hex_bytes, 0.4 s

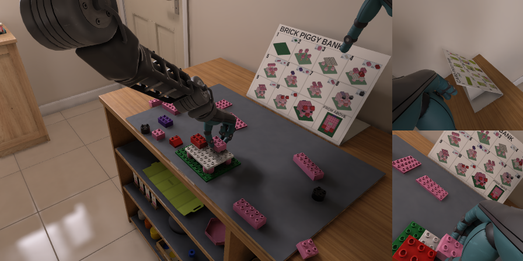R 58 548 720, 1 100 0, 82 0 57, 25, tips 17 25 124, 24 65 125, 7 65 125, -10 43 55. L 313 207 515, 0 100 0, -60 0 80, 96, tips 15 12 123, 21 -106 124, 4 -106 125, -13 -107 122. Base. Camera 614, -1 58 82, 100 1 0

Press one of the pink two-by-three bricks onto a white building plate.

7FF80788E800800800E41800800800800800800800800800800800800800800800800800800000800800800800800800800800800800800800800800800
